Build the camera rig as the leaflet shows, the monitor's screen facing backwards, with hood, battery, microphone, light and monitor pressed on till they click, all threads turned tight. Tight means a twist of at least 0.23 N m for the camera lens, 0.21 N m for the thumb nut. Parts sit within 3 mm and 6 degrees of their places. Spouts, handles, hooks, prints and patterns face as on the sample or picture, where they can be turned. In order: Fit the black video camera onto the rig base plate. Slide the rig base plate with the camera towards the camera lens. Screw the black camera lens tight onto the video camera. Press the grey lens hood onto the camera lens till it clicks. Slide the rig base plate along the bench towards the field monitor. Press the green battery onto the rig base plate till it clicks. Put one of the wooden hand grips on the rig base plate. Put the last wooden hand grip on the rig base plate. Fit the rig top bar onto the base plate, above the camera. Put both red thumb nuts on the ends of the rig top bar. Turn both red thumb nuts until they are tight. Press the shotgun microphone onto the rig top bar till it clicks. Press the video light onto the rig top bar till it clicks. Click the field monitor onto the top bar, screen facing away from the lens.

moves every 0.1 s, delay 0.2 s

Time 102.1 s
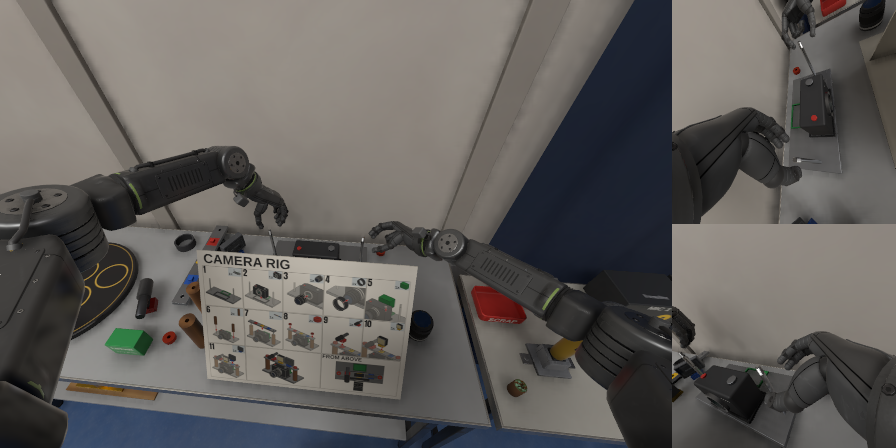C544 R527633372414552502502500600040t512513604i520566605m505566605r492534555l482532550e594592282 L458623378481598493411480459035t512484604i517437605m503437605r490436602l477434592e413560308

L498500498505524499500
L498499498506525499500
L497499497506525499500
L497500497506524499500
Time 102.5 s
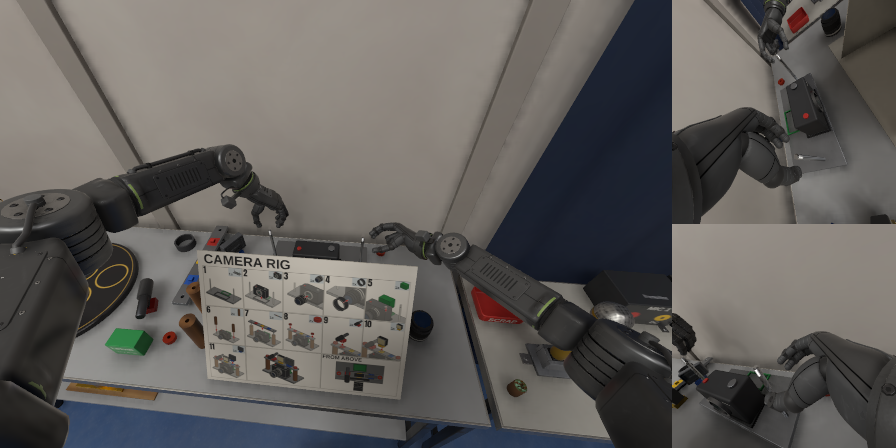C544 R527634372413550502502500600040t512513604i520566605m505566605r492534555l482532550e593595281 L457624379481598502404482480035t512484604i517437605m503437605r490436602l477434592e413562309

L497500498505523499500
L498500498505520500500
L498499498504516500500
L499499498503511500500
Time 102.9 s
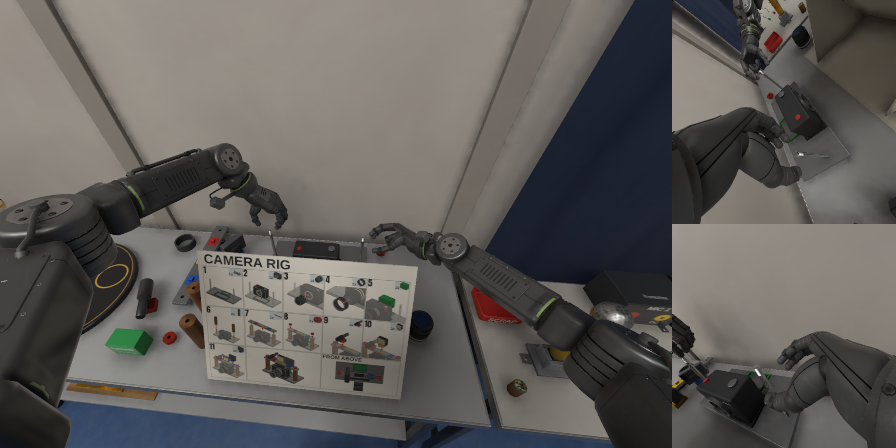C544 R527634372413550502502500600040t512513604i520566605m505566605r492534555l482532550e593595281 L456624379484598513402483504035t512484604i517437605m503437605r490436602l477434592e414564309

hold
hold
L500499499500501500500
L500499499500501500500
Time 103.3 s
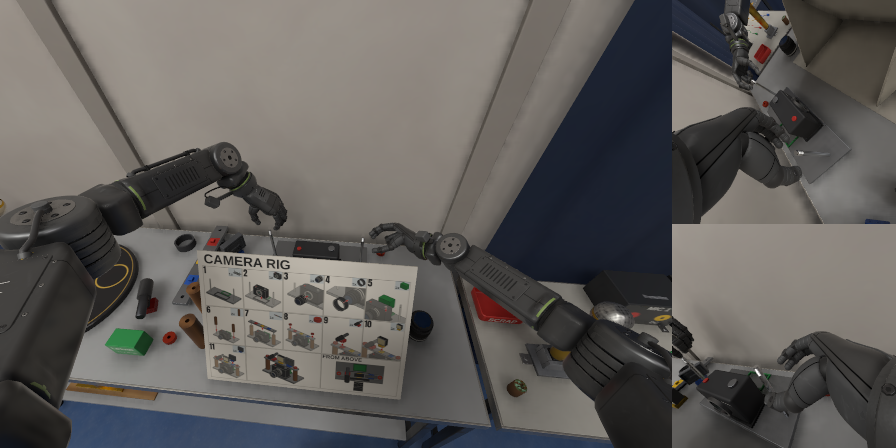C544 R527634372413550502502500600040t512513604i520566605m505566605r492534555l482532550e593595281 L456624379485598517402483513035t512484604i517437605m503437605r490436602l477434592e414564309

hold
hold
L500499498
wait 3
R500498499 L499499498
hold
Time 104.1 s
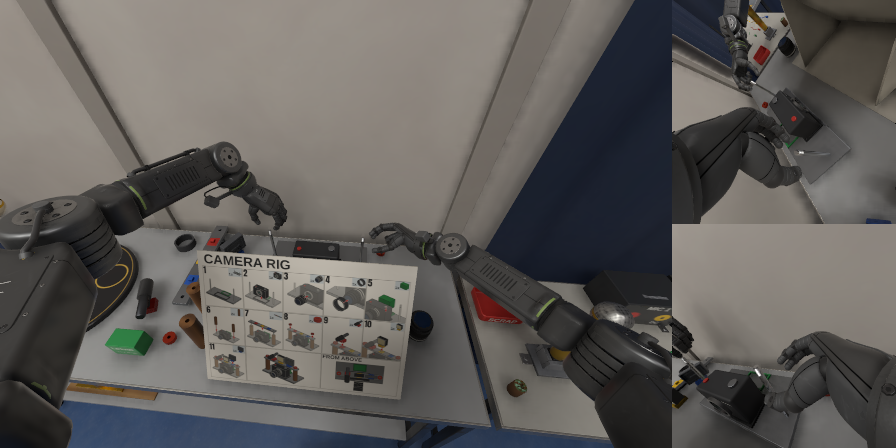C544 R527634372413550502502500600040t512513604i520566605m505566605r492534555l482532550e593595281 L456624379485598517402483514035t512484604i517437605m503437605r490436602l477434592e414564309

hold
L500500498
hold
hold
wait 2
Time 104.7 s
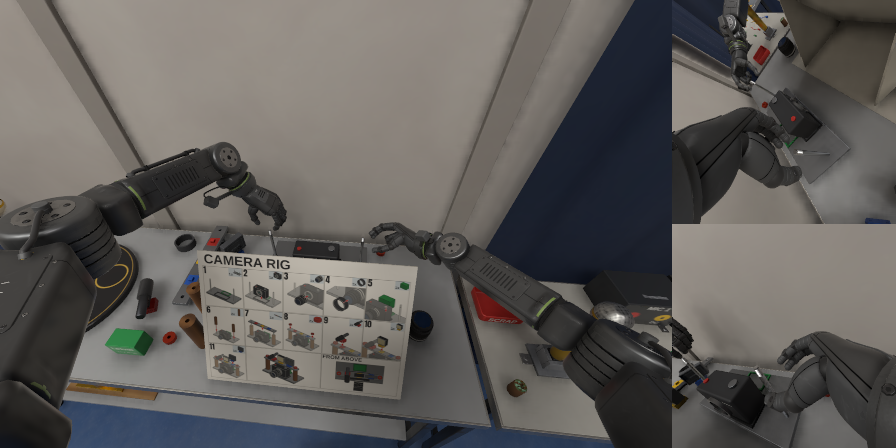C544 R527634372413550502502500600040t512513604i520566605m505566605r492534555l482532550e593595281 L455624378485598517402483514035t512484604i517437605m503437605r490436602l477434592e414564309

Lt500503501i501497501m500499500
Lt500510502i501489502m500493501r500508498l500504500
Lt500519501i502480501m501483502r501525482l503521493
Lt501522499i502480499m502478501r501529466l505531478
Lt501516497i501486497m502481499r501520462l505525464
Lr500505474l502512467
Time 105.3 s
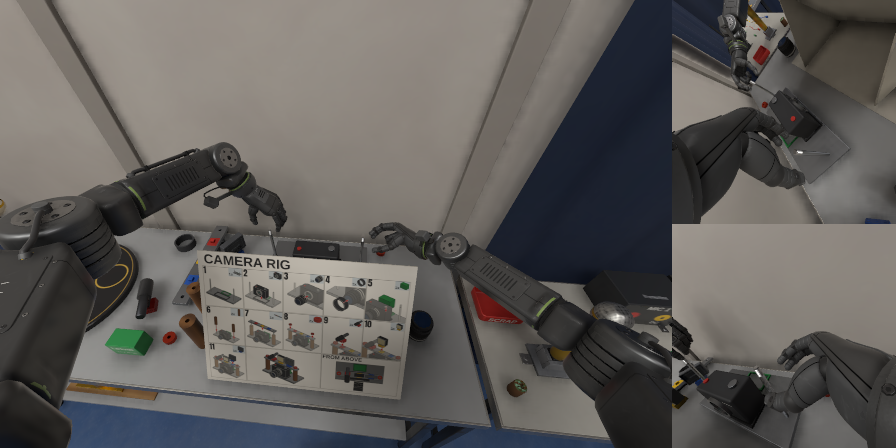C544 R527634372413550502502500600040t512513604i520566605m505566605r492534555l482532550e593595281 L455624378485598517402483514063t512498606i519420607m504425607r491455591l479449589e414564309

Lt500504499i500497499r501500489
Ll500500493
Lr500500498
Lt500492502i500504501m500503500r500500497l500499499
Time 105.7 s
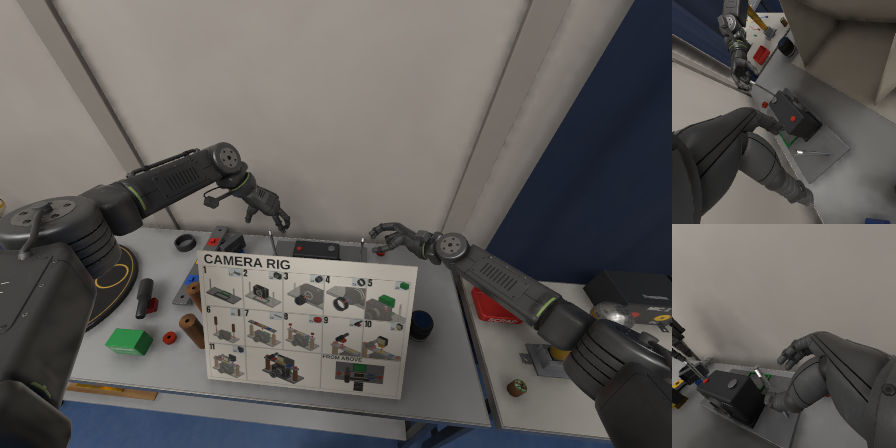C544 R527634372413550502502500600040t512513604i520566605m505566605r492534555l482532550e593595281 L455624379485598517402483514081t513511603i519413605m505411605r491466559l482468552e414564309

Lt500488501i500510501m500509500
Lt500489501i500512501m500512500
Lt500489500i500511500m500511500
Lt500489500i500510500m500512500
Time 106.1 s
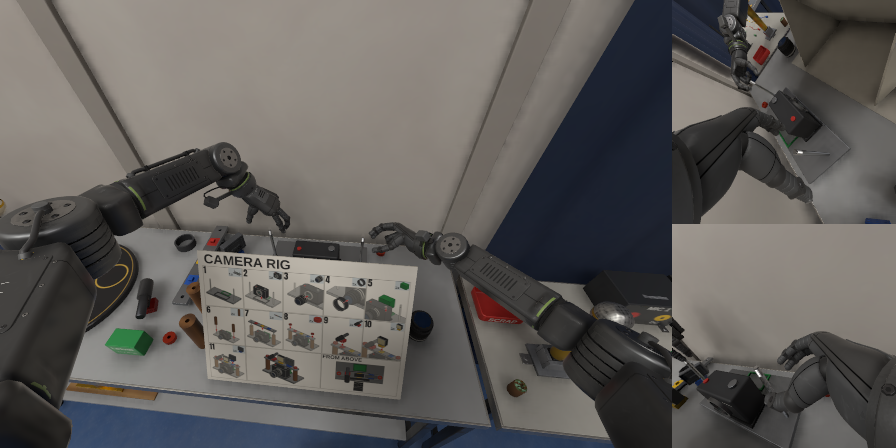C544 R527634372413550502502500600040t512513604i520566605m505566605r492534555l482532550e593595281 L455624379485598517402483514071t513502605i519419606m505416605r492466556l482467550e414564309

Lt500488500i500510500m500512500
Lt500489500i500510500m500512500
Lt500499500i500500499m500501500
Lt500493499i500503499m500503499r500500499l500500499
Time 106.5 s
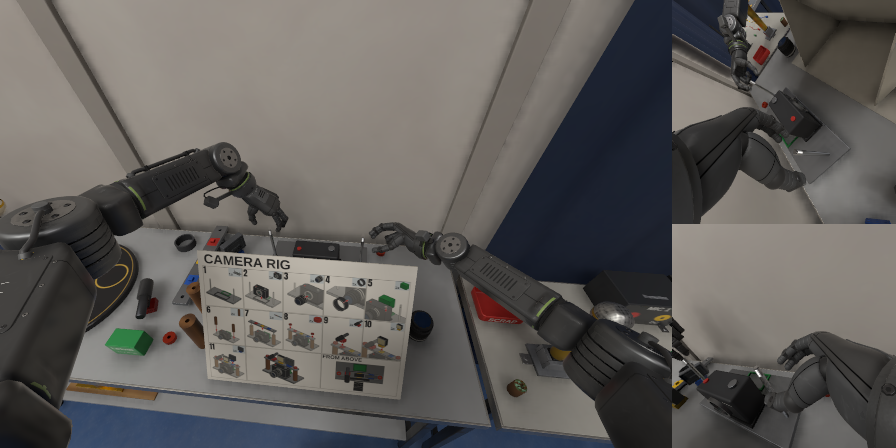C544 R527634372413550502502500600040t512513604i520566605m505566605r492534555l482532550e593595281 L455624379485598517402483514044t513489605i519432606m505432606r492466556l482467550e414564309

Lt500498500i500504500m500504500r500499500
Lt500497499i500503500m500504499
R499499498e494509497 Lt500501500i501500500m500501500l501500500
Re489518493 Lt500498500i500501500m500501500
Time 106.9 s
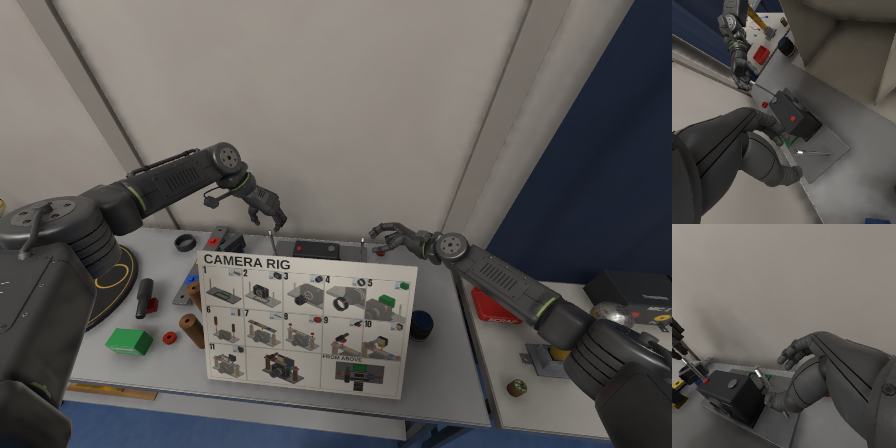C544 R527634372413550502502500600040t512513604i520566605m505566605r492534555l482532550e593595281 L455624379485598517402483514034t513483604i519437605m505437605r492466555l482467550e414564309

Re483526490 Lt500491499i500505500m500504500r500500498l500500499
Re478529488 Lt500501500i500500501m500500501r500501500l500501500
Re474530488 Lt500502500i501500500m500500501l500500501
R501500499e470530489 Li500499500m500499500
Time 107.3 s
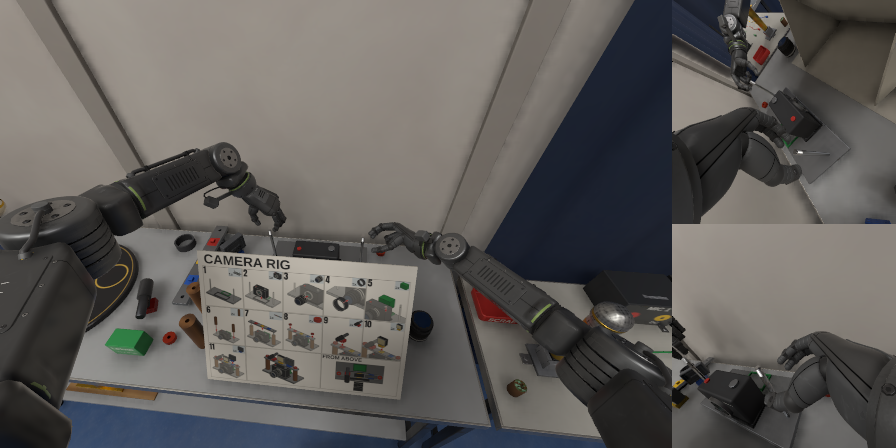C544 R526633372413550502502499600040t512513604i520566605m505566605r492534555l482532550e589601278 L455624378485598517402483514027t513479604i520439605m505439605r492466555l482467549e414564309

Re466528490
Re462526492
R501500499500501500500e463521493
Re472514496
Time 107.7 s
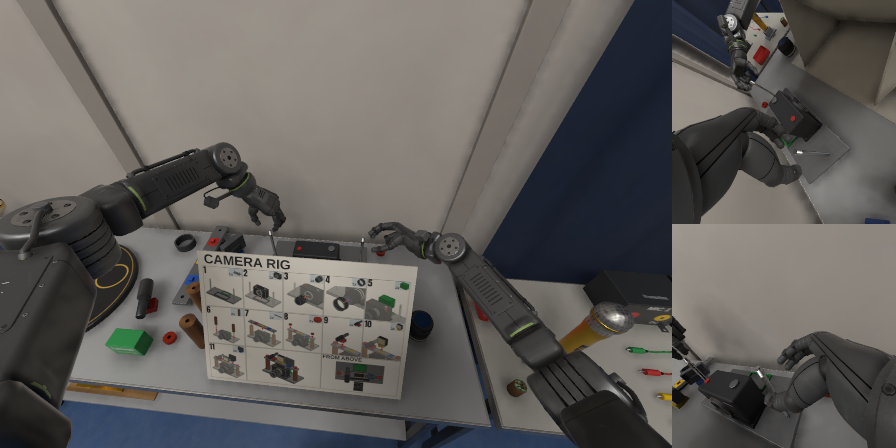C544 R526633372413550502502499600040t512513604i520566605m505566605r492534555l482532550e580610274 L455624379485598517402483514032t513483604i520438605m505439605r492467556l482467550e414564309

hold
hold
hold
hold
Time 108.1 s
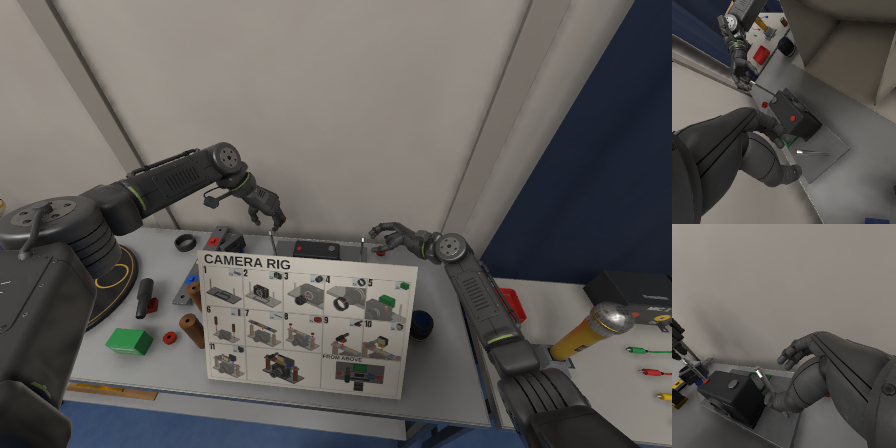C544 R526634372413550502503500600040t512513604i520566605m505566605r492534555l482532550e573614273 L455624379485598517402483514032t513483604i520438605m505439605r492467556l482467550e414564309

R499500498
R492504499 L501506499
R484508499e493499504 L502513499500500501500
R478512500e492498506 L502520499
